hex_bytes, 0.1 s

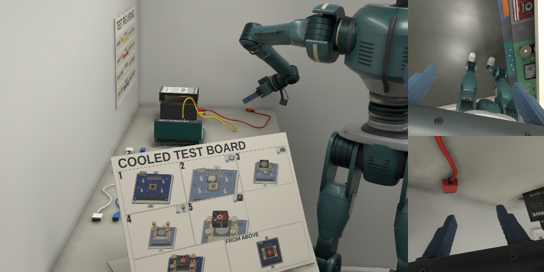R 207 613 2268, -73 59 36, -44 0 -90, 60. L 560 325 1325, 0 100 0, -87 0 49, 110. Base. Camera 678, 1 33 95, 100 -3 0

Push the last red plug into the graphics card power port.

8687A283A8277FA821999800800800800800800000800800800
